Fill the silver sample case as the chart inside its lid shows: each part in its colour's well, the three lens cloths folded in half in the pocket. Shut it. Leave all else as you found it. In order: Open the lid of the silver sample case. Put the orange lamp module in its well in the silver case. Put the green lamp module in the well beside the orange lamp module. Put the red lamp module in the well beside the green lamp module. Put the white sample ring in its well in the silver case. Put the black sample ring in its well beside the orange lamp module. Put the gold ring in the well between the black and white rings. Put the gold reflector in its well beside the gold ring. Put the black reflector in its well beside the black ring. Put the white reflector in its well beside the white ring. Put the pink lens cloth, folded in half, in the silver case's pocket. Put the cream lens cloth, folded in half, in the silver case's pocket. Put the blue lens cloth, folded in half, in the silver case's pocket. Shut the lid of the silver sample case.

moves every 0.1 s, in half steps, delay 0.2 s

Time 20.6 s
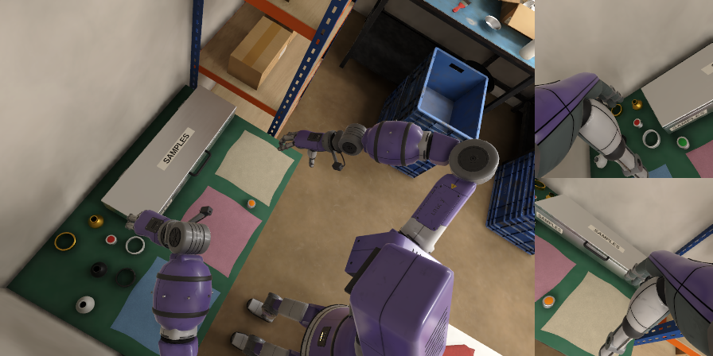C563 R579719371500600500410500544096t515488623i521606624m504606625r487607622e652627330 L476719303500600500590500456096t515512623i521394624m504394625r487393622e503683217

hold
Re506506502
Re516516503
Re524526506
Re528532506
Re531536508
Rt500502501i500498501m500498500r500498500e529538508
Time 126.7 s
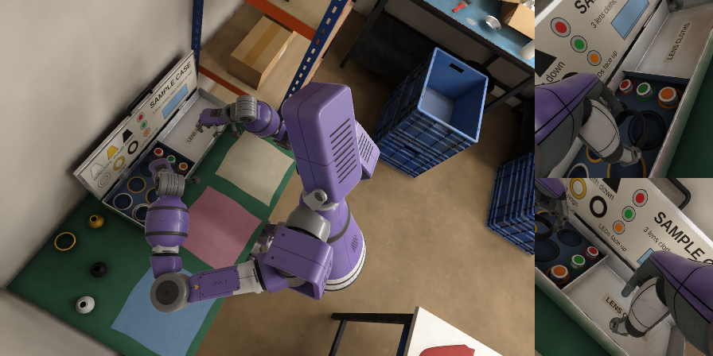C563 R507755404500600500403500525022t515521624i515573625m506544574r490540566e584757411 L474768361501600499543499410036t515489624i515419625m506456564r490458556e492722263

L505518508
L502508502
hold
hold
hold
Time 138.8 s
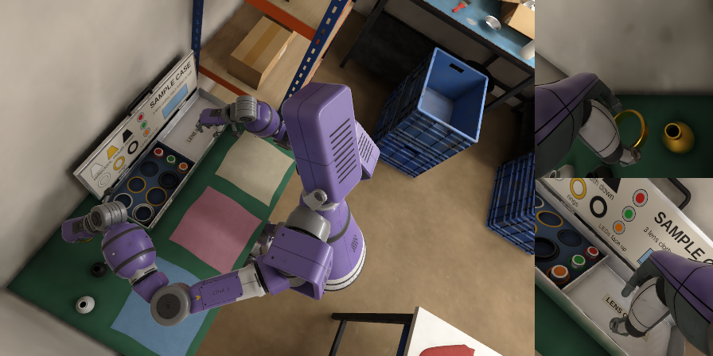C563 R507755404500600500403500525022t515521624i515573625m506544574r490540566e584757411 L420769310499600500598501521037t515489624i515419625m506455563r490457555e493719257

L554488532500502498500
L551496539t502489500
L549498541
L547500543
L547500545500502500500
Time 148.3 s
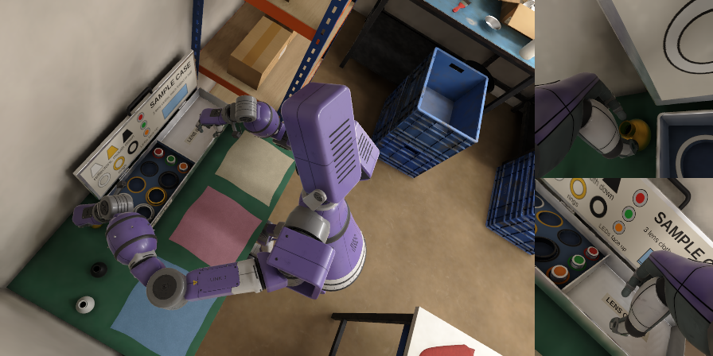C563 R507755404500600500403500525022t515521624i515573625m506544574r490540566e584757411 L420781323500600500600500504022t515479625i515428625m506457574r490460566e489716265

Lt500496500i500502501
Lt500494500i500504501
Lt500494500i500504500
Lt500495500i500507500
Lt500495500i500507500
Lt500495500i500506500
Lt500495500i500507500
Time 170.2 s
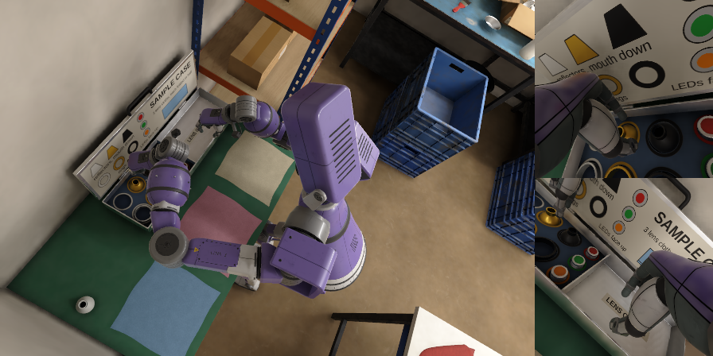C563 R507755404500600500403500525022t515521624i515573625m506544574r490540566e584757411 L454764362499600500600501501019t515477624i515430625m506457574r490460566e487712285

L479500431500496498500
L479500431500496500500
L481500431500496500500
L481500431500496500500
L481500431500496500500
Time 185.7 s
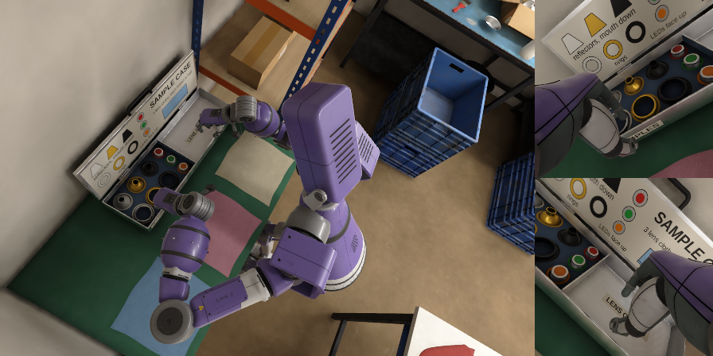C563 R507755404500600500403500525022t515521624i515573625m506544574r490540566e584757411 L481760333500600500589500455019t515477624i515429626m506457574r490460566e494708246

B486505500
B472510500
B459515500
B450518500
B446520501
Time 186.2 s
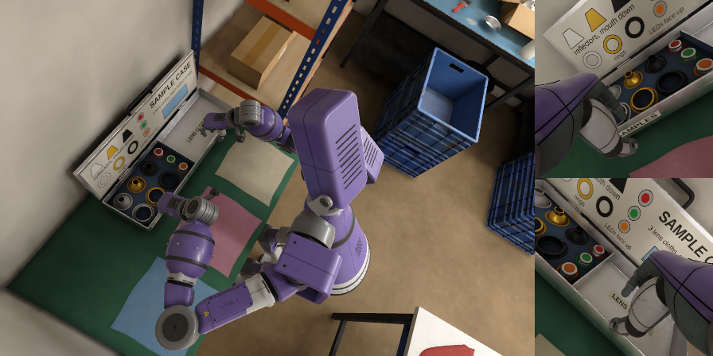C563 R512755398500600500403500525022t515521624i515573625m506544574r490540566e588757406 L486760328500600500589499455019t515477624i515429626m506457574r490460566e498708242

B448519501
B455516500
B465512500
B478508500
hold
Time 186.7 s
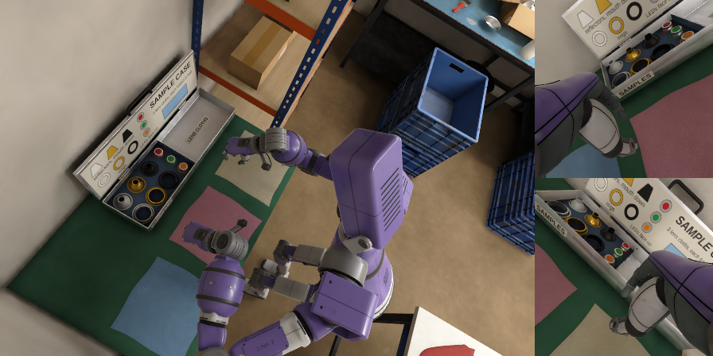C563 R534754375500600501403500525022t515521624i515573625m506544574r490540566e610757383 L508759305500600500590500455019t515477624i515429626m506457574r490460566e521708219

hold
hold
hold
hold
hold
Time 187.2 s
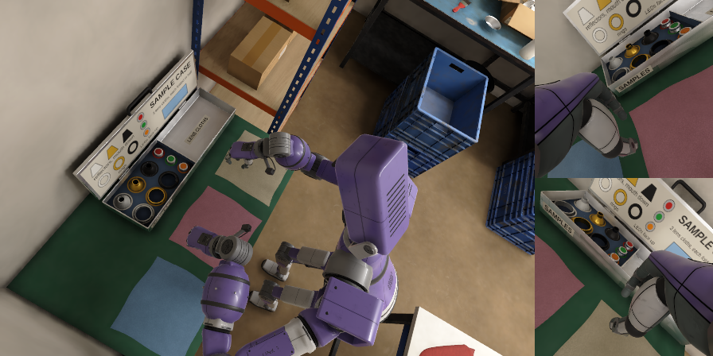C563 R534755375500600500403500525022t515521624i515573625m506544574r490540566e612757381 L508760304500600500590500455019t515477624i515429626m506457574r490460566e522708217

hold
hold
Lt500502500i500498500m500500502
Lt500511502i501488502m499499514r500502508
Lt500523501i502477501m498483537r499495532
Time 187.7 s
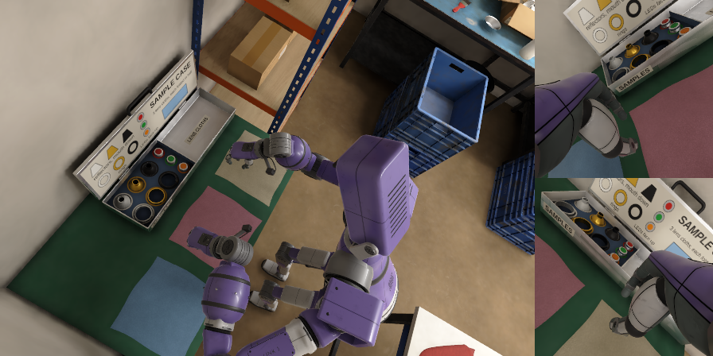C563 R535755374500600500403500525022t515521624i515573625m506544574r490540566e612757381 L508760304500600500590500455019t515477624i515429626m506457574r490460566e522708217

Lt500530499i503474499m496452547r497464553
Lt500525497i502478497m498441535r498435545
Li504487497m500460514r499440522
Lm501479500r500470502
Lm501491499r500488498
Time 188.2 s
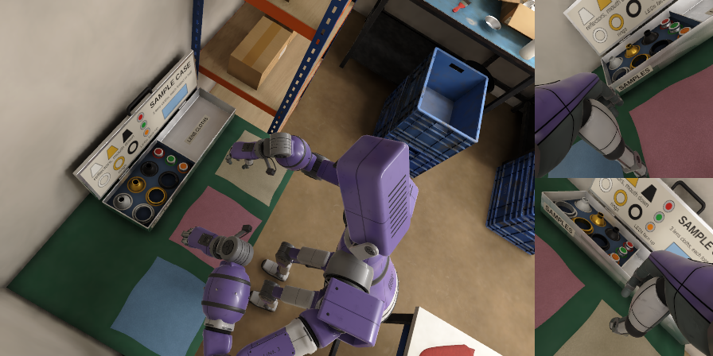C563 R535755374500600500403500525022t515521624i515573625m506544574r490540566e612757381 L509760304500600500590500455096t515511624i519396625m503402626r488405623e522708217

hold
Rt500498501i500503501m500500502
Rt500490502i501512502m500499514r500499508
Rt500478501i501523501m498514536r499502529
Rt501472499i504526499m498546547r498531552
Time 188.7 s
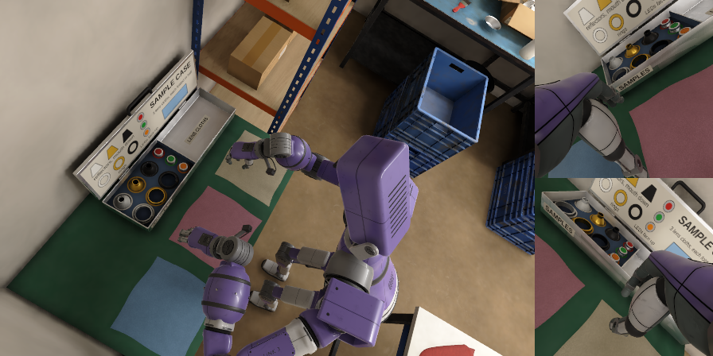C563 R535755374500600500403500525027t514518625i515577626m506543578r490539568e612757381 L509760304500600500590500455096t515512623i521396625m504394625r488393622e522708217

Rt501476497i505520497m498560535r498558546
Rm500541514r499558525
Rm500523501r499539504
Rm500509499r500517498
Rm500507500r500508499
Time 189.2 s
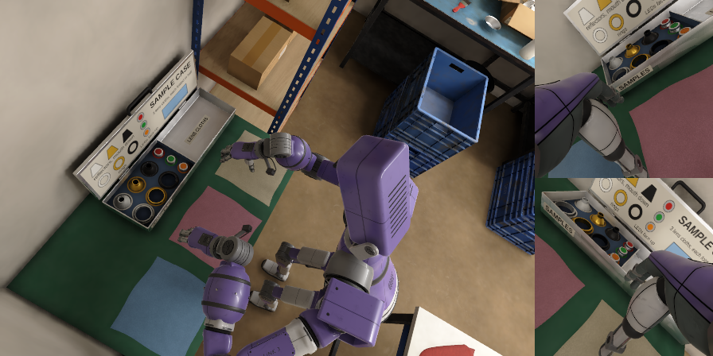C563 R535755374500600500403500525096t515488623i521605624m504600626r488599623e612757381 L509760304500600500590500455096t515512623i521396625m504394625r488393622e522708217

Rr500503499
Rt500505501i500499500m500499500r500499500 Lt500499500i500501500m500501500r500501500
R500502496t500511502i500494501m500492500r500493500 L500502500t500494501i500506500m500507500r500507500
R499508490500504500500t500516501i500488501m500488500r500488500 L502508500t500488501i500511500m500512500r500512500
R501514480500506500500t500513500i500486500m500488500r500488500 L502514500500502500500t500485501m500512500r500512500
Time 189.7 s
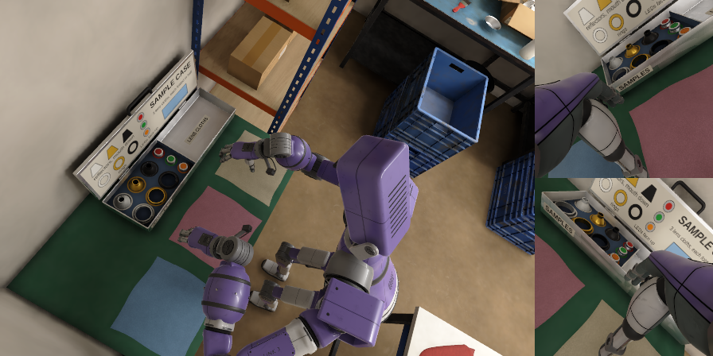C563 R535755374500600500403500525096t515493624i521603625m504604625r488604622e612757381 L509760304500600500590500455096t515510623i521399626m504395625r488395622e522708217

R500520470500508500500t499510500i500488500m500488500r500489500 L504520500t500487500i500510499m500512500r500512500
R500522464500510500500t499511500i500489500m500488500r500488500 L504524498500502500500t500488500i500512500m500512500r500512500
R499526460500512500500t500507500i501487500m500488500r500488500 L504526498500504500500t500487500i500513500m500512500r500512500
R499528460500512500500t500505500i501494500m500489500r500489500 L504526500500504500500t500494500i500506500m500512500r500511500
R499526460500510500500t500503500i500495500m500495500r500495500 L506526500500504500500t500496500i500505500m500505500r500505500
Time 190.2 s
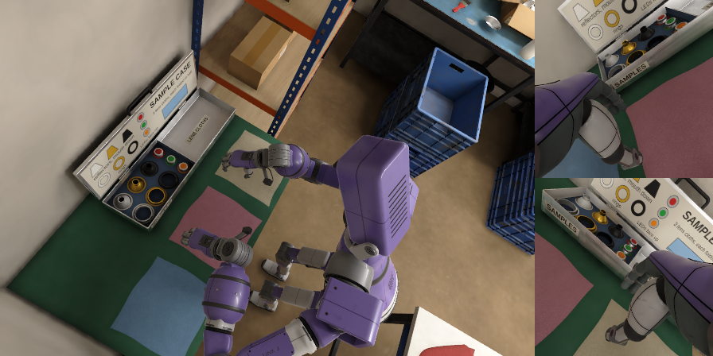C563 R535760366500600500406500533056t515512625i521582625m504584625r488584622e612760376 L509765304500600500589500453058t515490624i521418625m504416625r488416622e523711216

R499526460500510500500t500503500i500498500m500496500r500496500 L504526500t500497500m500504500r500504500
R499526460500512500500t500503500 L504526498500502500500
R499528460500512500500t500501500 L504528500500504500500
R499528460500510500500t500506499i500496499m500498499 L504528500t500501500
R499528462500510500500t500500499i500499500m500500499 L504528500500502500500t500499500i500501500
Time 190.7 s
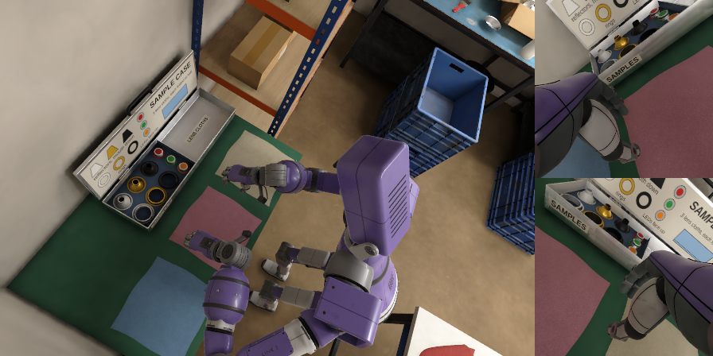C563 R535767357500600500409500542047t515515625i521577625m504577625r488577622e612764370 L511771304500600500587500451046t515484624i521423625m504423625r488422622e524713216

R500530464500510500500t500501500m500501500 L504526500t500494500i500504500m500502500
R500536466500508500500m500501501 L504526498t500499500i501500500m499500500
R502538472500506500500i500501500 L504526498500502500500i500499500
R505540480 L502524500t500502500i500498500m500499500
R505540484 L502524500
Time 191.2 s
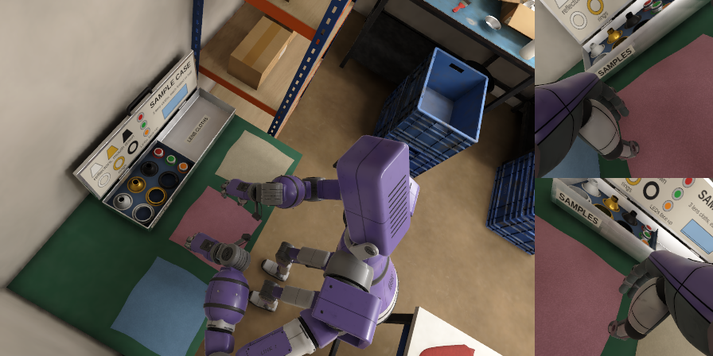C563 R535776346500600500414500550045t515517624i521576625m504577626r488577622e614768361 L512779303500600500586500450043t515482624i521424625m504423625r488423622e525717216

R503534490 L502520500
R502522494 L502514500
R502514496 L500508500
hold
hold
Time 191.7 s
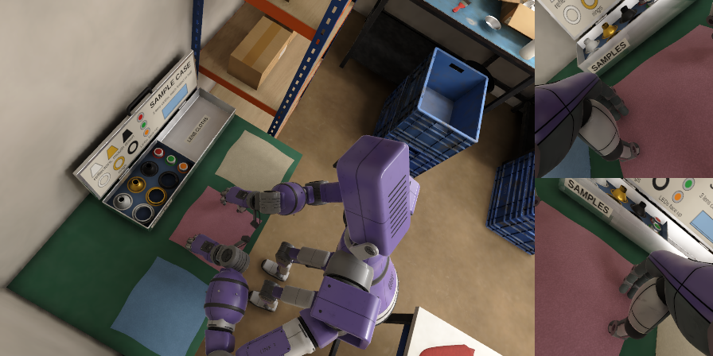C563 R536784343500600500414500551045t515517624i521577625m504577626r488577622e618770359 L512784303500600500586500449045t515483624i521424625m504423625r488423622e525719217

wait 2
R500502500 L500502498
R500508500 L500508498
R500512500 L500514500
R500514500 L500514500
R500514500 L500512500
R500510500 L500510500
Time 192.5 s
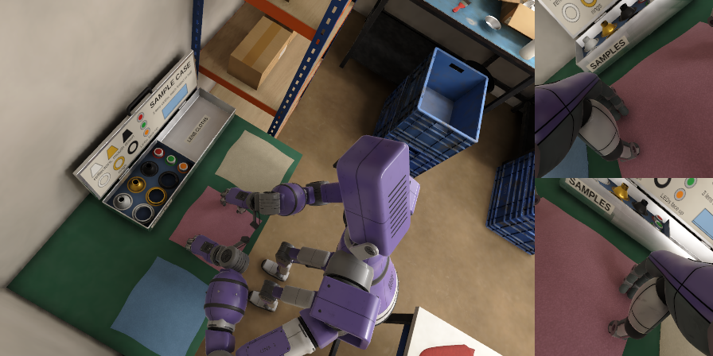C563 R536786343500600500414500551045t515517624i521577625m504577626r488577622e619770359 L512786303500600500586500449045t515483624i521424625m504423625r488423622e525720217

R502510500 L500510500
hold
R500508500 L502508500
hold
L500506500
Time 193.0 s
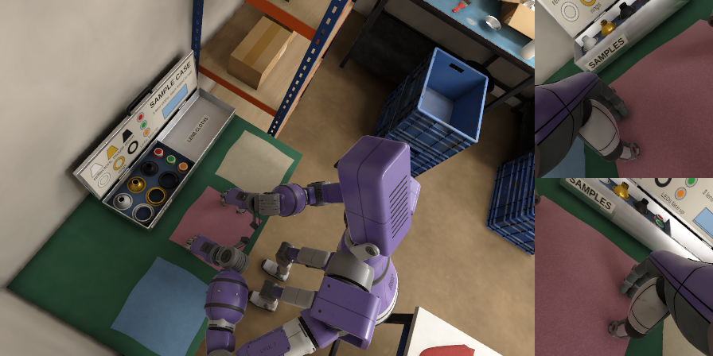C563 R536787343499600500414499551045t515517624i521577625m504577625r488577622e620770359 L512787303500600500586500449045t515483624i521424625m504424625r488423622e526721217

Li501499501
hold
Li501498500
Lm499499501
Rt500504500i500496500m500496500r500496500 Lt500496500i500504500m500503501r500504500
R502506500t500505500i500495500m500495500r500495500 Lt500495500m500505500r500505500
Rr500495500 Lt500495500r500505500
Rt500505500i500495500m500495500r500495500 Lt500495500i500506500m500505500r500505500
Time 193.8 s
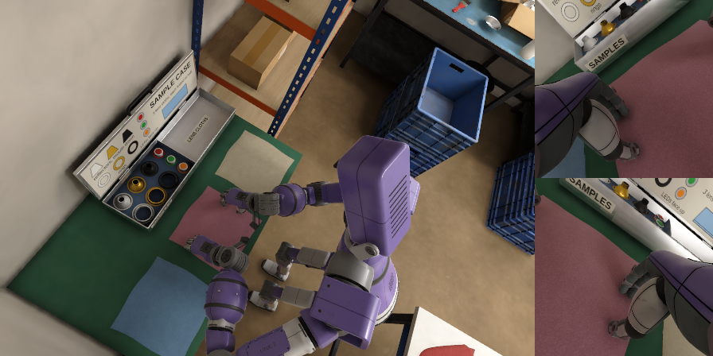C563 R536787344500600500414500551042t515517624i521574625m504575625r488574622e620770359 L512787303499600500586501449041t515482624i521426626m504425625r488426622e526721217

Rt500506500i500495500m500495500r500495500 Lt500495500m500505500r500505500
Rm500495500r500495500 Lt500495500i500507500m500505500r500505500
Rt500507500i500495500m500499500r500495500 L504508498t500495500i500502499m500505500r500505500
Rt500502499i500495500r500495500 Lt500495500m500505500r500505500
Ri500495500r500495500 Lt500494500m500505500r500505500
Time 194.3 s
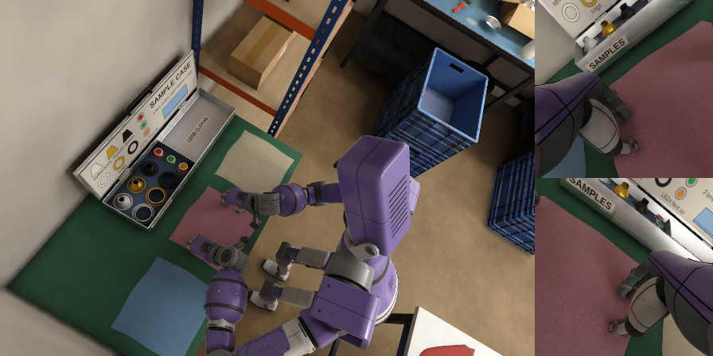C563 R536786343500600500414500551036t515519625i521567625m504574626r488566622e620770359 L511787303499600500586501449032t515477625i521427626m504432625r488433622e526721217

R500506500i500495500r500495500 Lt500494500m500506500r500505500
Rt500501500i500495500r500495500 Lt500493499m500501499r500505500
R500506500i500495500r500495500 L502508498t500492499i500499500r500505500
Ri500494500r500495500 Lt500493499r500505500
Ri500493500r500495500 L500506498t501493499i500503500m500503500r500495500
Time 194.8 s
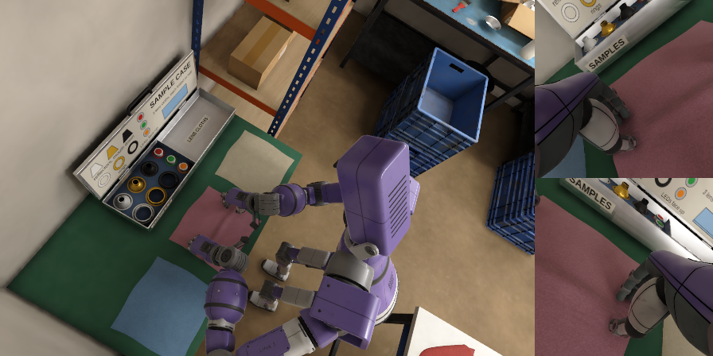C563 R535787344499600500414499551033t515519624i521561626m504573625r488558622e620770359 L512787303500600500586500449025t514471625i521429625m504433625r488441622e525721217

R502508500t501508499i500494498m500497499r500503500 Lt502486496i500508499m500505499
Rt501517497i499490496m500494499r500504500 Lt503478492i499513497m500507498r500495500
Rt502524494i499486494m500492498r500503500 Lt502479492i499512497m500507498
Rt501519495i499487495m500493499 Lt501488495r500501500
Rt501512496i499492497m500493498r500498500 Li500504499r500502500
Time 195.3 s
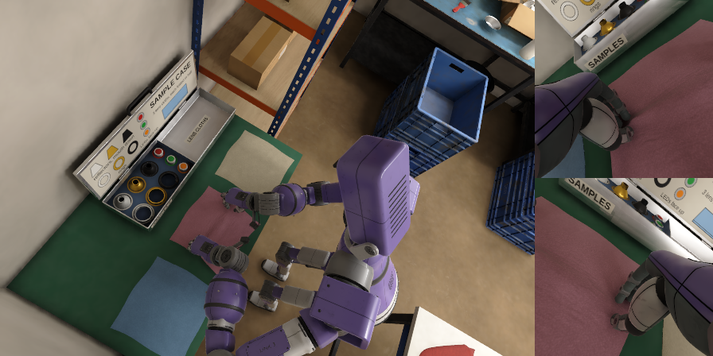C563 R535787344499600500414499551011t516535622i521552623m504569625r488559622e620770359 L512787303500600500586500449000t517453619i521438623m504440623r488437622e526721217

Ri499493498m500494499r500497500 L500504500t500496499i500505499m500502500
R500500500500500500500t499492504i500504503m500500502r500496500 L500500500t500495499r500502500
Rt499494504i501501502m500499502r500494500 Li500506499m500502500
Rt500497503i501500501m500498501r500494500 Lt500494498m500503500r500502500
Rt500503501i501497500m500496501r500494500 Li500508498r500502500
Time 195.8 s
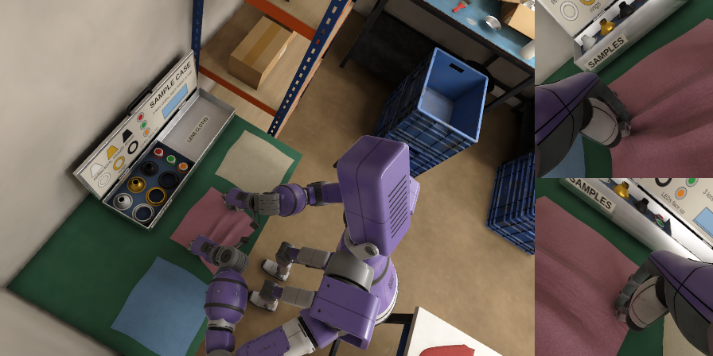C563 R535787344499600500414499551006t515535623i520550625m504563625r488554622e620770359 L512787303500600500586500449000t517451619i521437624m504443623r488440622e526721217

Rt500504500m500496500r500495499 Lt500493497m500503499
Rt500499500i500501500r499503500 Lr500502500
R500498500t500492500i499511500m500504500r500515500 L500496500i500508498m501503499
R500490500t500484500i500521502m500512500r500520500 L500488500
R498482500t500479500i500521501m500516500r500522500 L500482500
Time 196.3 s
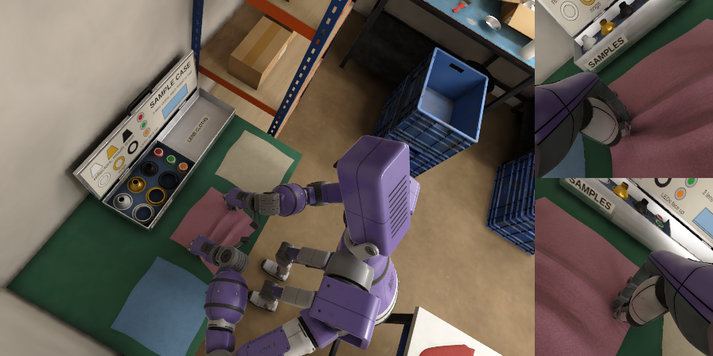C563 R536786344500600500414500551005t515535624i521551625m504560625r487553622e620770359 L512787303500600500586500449000t517451620i521438624m504444624r488442622e526721217

R500480500t500482500i500523500m500517500r500519500 L500480500t500492497i499509497m500503499r500501500
R500482500t500484500i500521499m500517500r500520500 L498482500
R500482500t500484500i500521499m500518500r500519500 L498482500
R500488500r500514500 L500488500t500491496m500503499
R500494500 Li500510497r500501500
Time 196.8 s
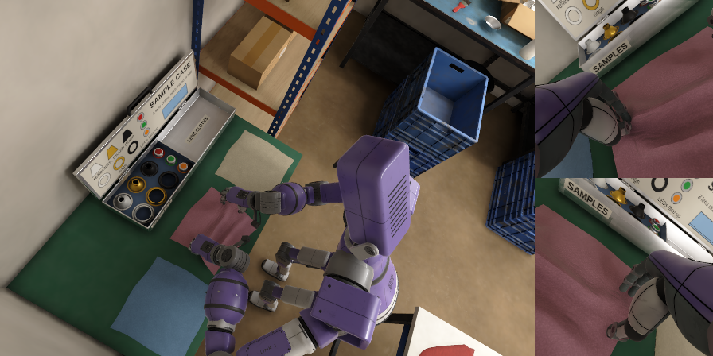C563 R535782344499600500414499551064t515507625i521586626m504586625r487587622e617770359 L512782303500600500586500449000t517451620i521438625m504445624r488443622e525719216

hold
hold
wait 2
R500506498
R500512496500502500500
R501518492500506498500
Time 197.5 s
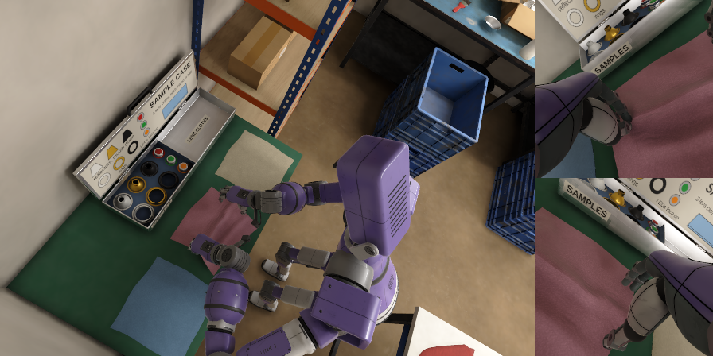C563 R535781344499600500414499551078t515500624i521593625m504593625r487594622e617770358 L512781303500600500586500449000t517451620i521438625m504446624r488444622e525718216

R501520490498508498500
R501518492
R502514494500504500500
hold
hold
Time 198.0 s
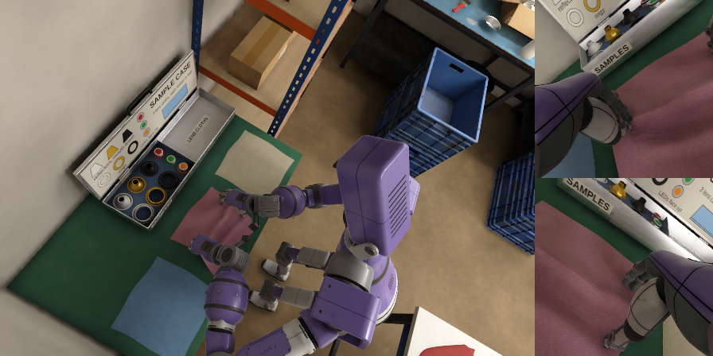C563 R536786342500600500416500555078t515500624i521593625m504593625r487594622e618771356 L512781303500600500586500449000t517451620i521438625m504446624r488444622e525718216

hold
R500502500
R500504500
R500508500
R500508500
R500510500
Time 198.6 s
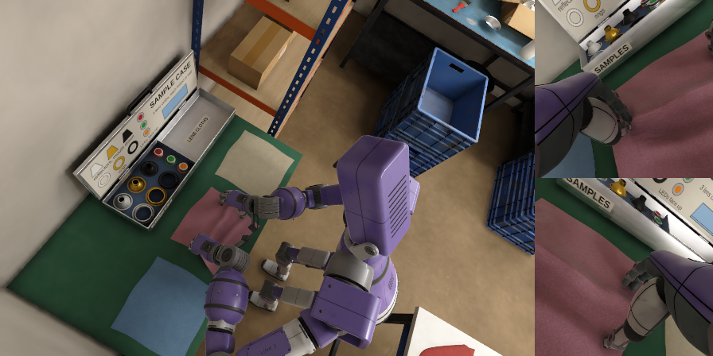C563 R536787341500600500417500555077t515500624i521593625m504593625r487594622e619771356 L512781303500600500586500449000t517451620i521438625m504446624r488444622e525718216

hold
hold
Rm501501501
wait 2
R500506500t500505500i500494500m500495501r500496500
hold
Ri500494500
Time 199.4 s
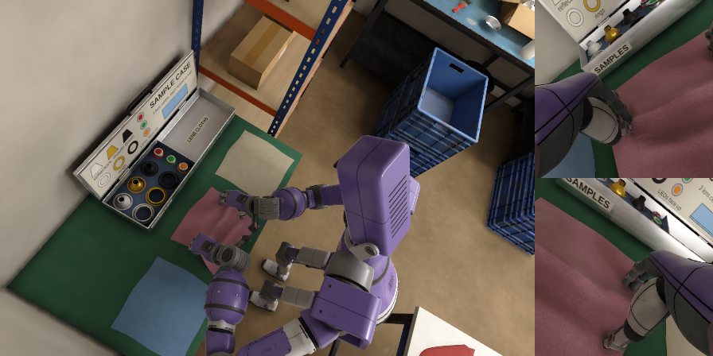C563 R536787342500600500417500555077t515500624i521592625m504593625r487593622e619771356 L512781303500600500586500449000t517451620i521438625m504446624r488444622e525718216

R502508500t500505500i500494500m500495500r500496500
Rt500505500i500494500m500495500r500496500
Ri500494500m500499500r500496500
Rt500505500i500495500r500496500
Rt500506500i500495500m500499500r500496500
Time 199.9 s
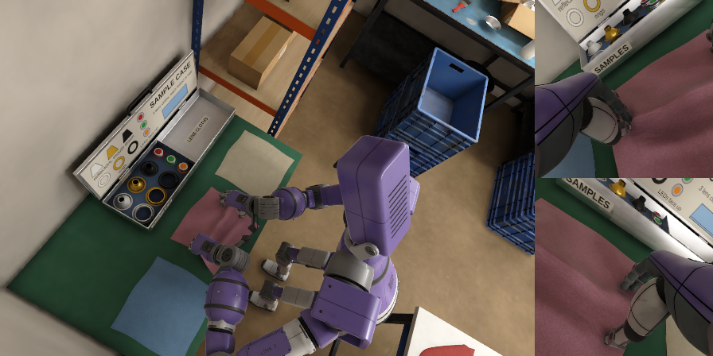C563 R536787342500600500417499555067t515504624i521582625m504592625r487586622e619771356 L512781303500600500586500449000t517451620i521438625m504446624r488444622e525718216

Ri500495500r500495500
Rt500506500i500495500m500499501r500495500
Rt500506500r500495500
R502506500t500506500r500495500
Rt500506500i500495500r500495500
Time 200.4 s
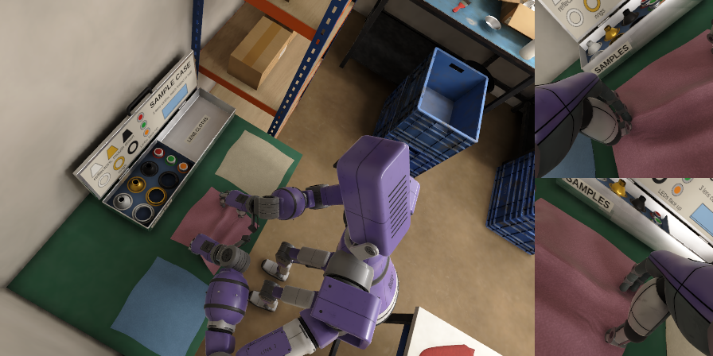C563 R536787342500600500417500555064t515507624i521580625m504592625r487580622e619771356 L512781303500600500586500449000t517451620i521438625m504446624r488444622e525718216

R500508500t500505500i500495500r500494500
Rt500505500i500495500m500499500r500494500
Ri500495500r500494500
Rt500505500i500494500r500494500
Rt500505500r500494500
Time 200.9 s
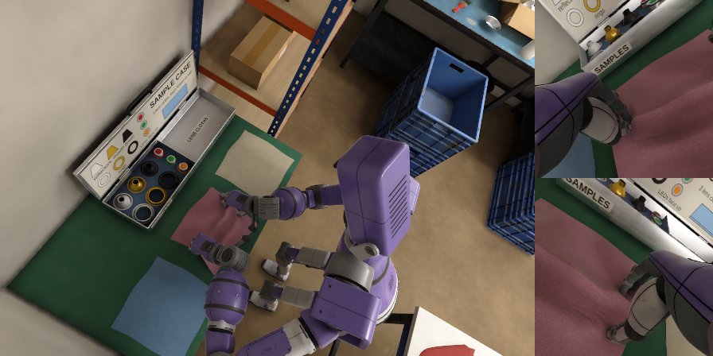C563 R536787342500600500417499555058t515511624i521575626m504592625r487571622e619771356 L512781303500600500586500449000t517451620i521438625m504446624r488444622e525718216

Rt500505500i500499499r500494500
R502506498t500505500r500494500
Rr500494499
R502508500t500505500i500501500r500493499
Rr500493499
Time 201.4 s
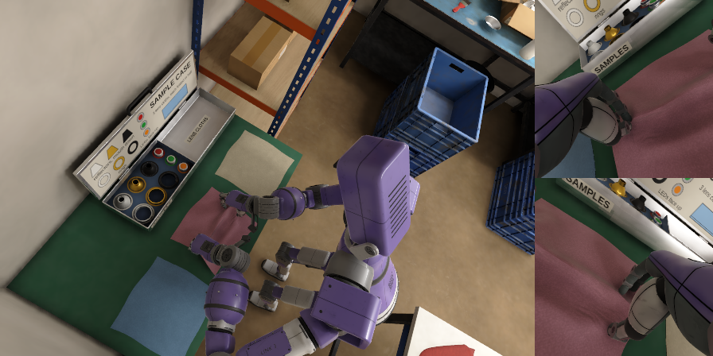C563 R536787341500600500417500555054t515514624i521574625m503592625r487563622e619771355 L512781303500600500586500449000t517451620i521438625m504446624r488444622e525718216

Rt500505500r500495500
R500506500t500505500r500495500
Rt500506500r500495500
Rm500499501r500495500
Rt501505499i500499500r499506501
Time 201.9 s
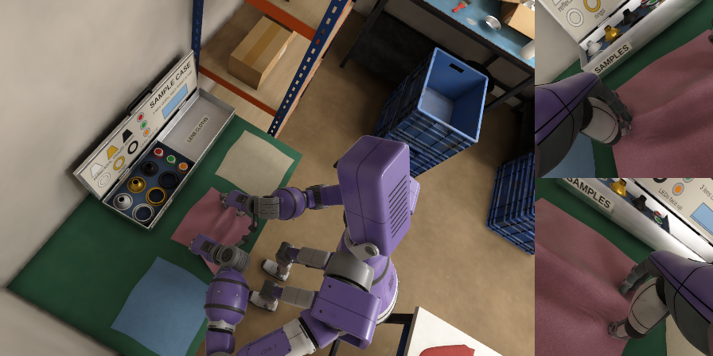C563 R536787341500600500417500555053t515516625i521575625m503593625r487554622e619771355 L512781303500600500586500449000t517451620i521438625m504446624r488444622e525718216

Rt501513498i500494499m501495500r500526500
R500508502t502520496i499489498m501493500
Rt502521495i499488498m501491500r501518499
Rt501516496i500490498m500491500r501503499
Ri500492499m500490500r500498500
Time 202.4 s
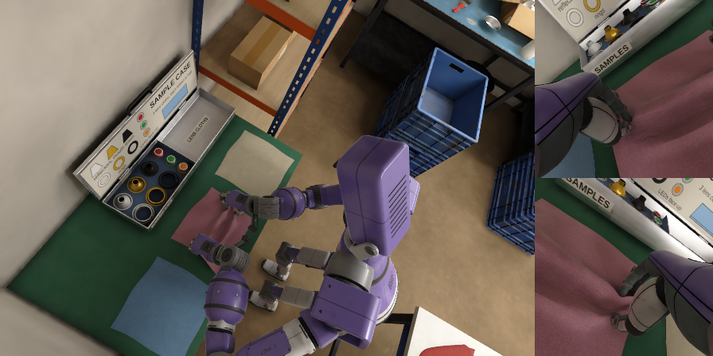C563 R535787342500600500417499555029t516534621i520567624m504590625r487576622e619771356 L512781303500600500586500449000t517451620i522438625m504446624r488444622e525718216

R502508498t500505499i500493499m500490500r500496500
Ri500494499
Rt500503500i500494499m500491500r500497500
Rt500504499m500491499
Ri500494498m500491499r500498501
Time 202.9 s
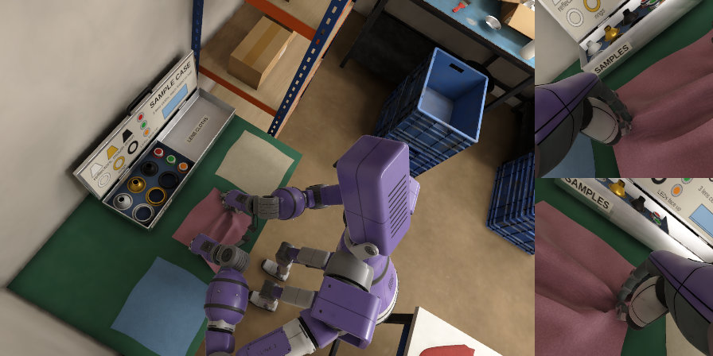C563 R535787342499600501417499555015t517543619i521560623m504585625r487571621e619771356 L512781303500600500586500449000t518451620i522438625m504446624r488444622e525718216

Rt500504498i500494498m500492499r500498501
R504508498t500505499m500493500
Ri500493499r500499500
hold
R504510498t500505498i499492498m500493499r500499500
Rt500507498i499491497m500494499r500498500
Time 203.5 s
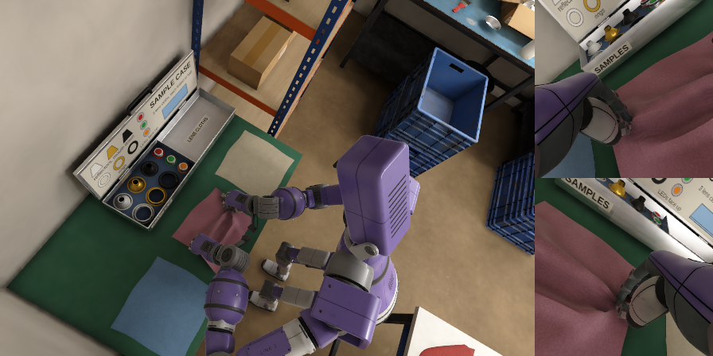C563 R535787342499600500417499555010t517545620i521560624m505579625r487567622e619771356 L512781303500600500586500449000t518451620i522438625m504446624r488444622e525718216

hold
R504508498
Rt501507497i500490497m500495499
R502508498t501508497i500489497r500500501
hold
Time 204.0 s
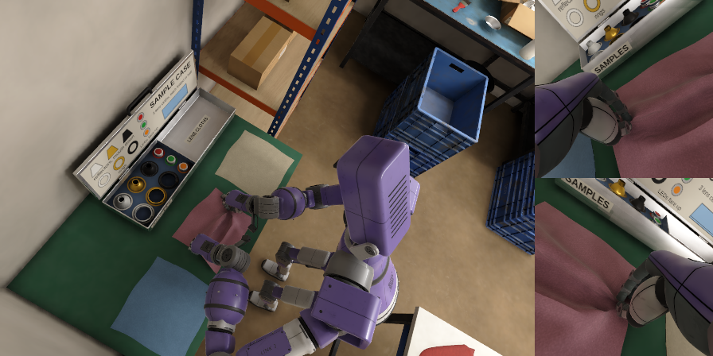C563 R536787342499600500417500555007t516545620i521560624m505575624r487564621e619771356 L512781303500600500586500449000t518451620i522438625m504446624r488444622e525718216

hold
Rm499497500r500499500
Rt501509496i499488496
R502508496
Rm500497499
R502508498t501510496
hold
hold
hold
R502506498
hold
R502508498
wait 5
R502504498 L500498500
R502500498 L500494500
R502494498 L498490500
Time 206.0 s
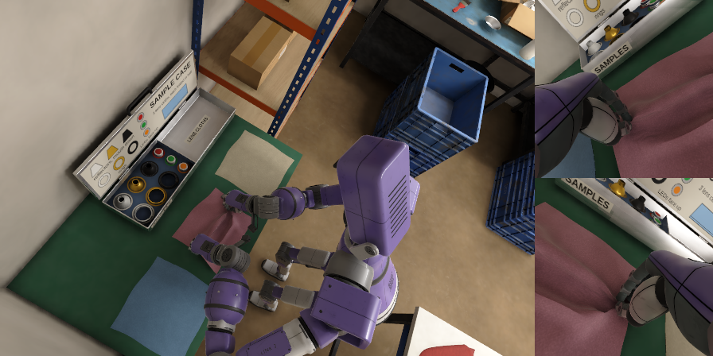C563 R535786342500600500417500555005t516545621i521559625m504570624r487562622e619771355 L512781303500600500586500449000t518451620i522438625m504446624r488444622e525718216

R502488500500498498500i500487496r500499500 L498488500502500502500
R500482500m500499500 L498488500
R500478500t501510496 L498486502500498502500
R498478500 L498486502500498502500
R496480502500498500500i498488495m500499500r500499500 L500486502
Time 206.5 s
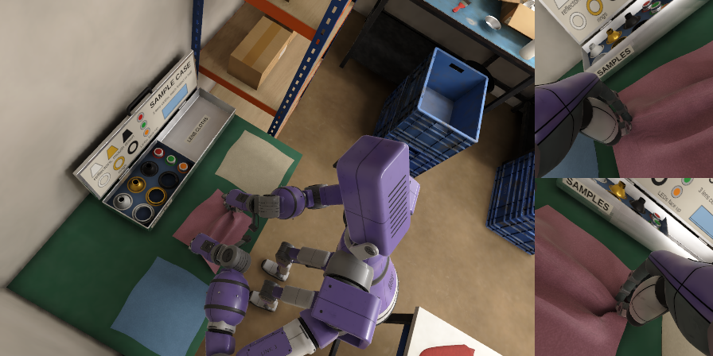C563 R536783341501600500416501554003t516546621i522558625m504569623r487561622e617770355 L512778303499600500586501449000t518451620i522438625m504446624r488444622e525717216

R496480502i498487495 L500486500502500502500
R496480502500498502500t501510496 L498486500
R494478502502498502500m500499500 L498486500500498502500
R494480502502496502500 L498488500500498502500
R494480502502496502500 L498486502
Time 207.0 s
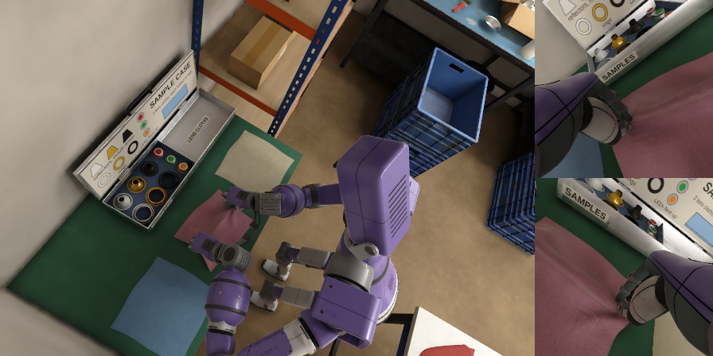C563 R535778342500600500415500553002t515547620i521558625m504568623r487560622e614770356 L511775304498600502587503450000t517451620i522438625m504446624r488444622e525716215

R494480502502498502500r500499500 L498486500502500502500
R494480502500498502500t502510496i499486495 L498486500
R496482502500498502500 L498488500
R496488502500498502500 L498492500
R498492502502498502500 L500494500500498502500
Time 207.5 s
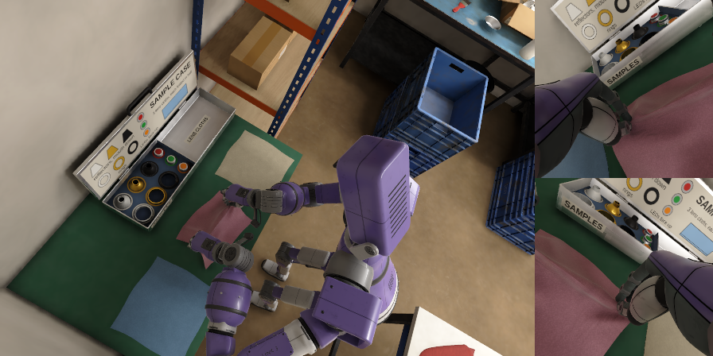C563 R533773343498600501414498551001t515547621i521558626m504567623r487560622e611768356 L511771304496600503587505451000t517451620i522438625m504446624r488444622e525715215

Rt502511495m500499500
R500500500500500500500 L500500500500500500500
Rr500499500
hold
R500500500i500485494
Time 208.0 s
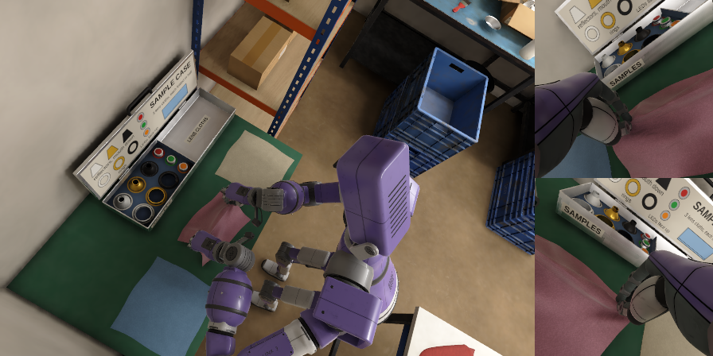C563 R533771343497600502413496550001t515547621i520558626m504566623r487559622e610768357 L510770304495600503587505451000t517451620i522438625m504446624r488444622e524715215

hold
R498494500 L500496500
R498490502502500502500i499486495 L500490502500500502500
R496482502502500506500 L498482502502500504500
R496474502505498508500i499487495 L496474502504500506500
R494468502505498508500m500499500 L494470502504500506500
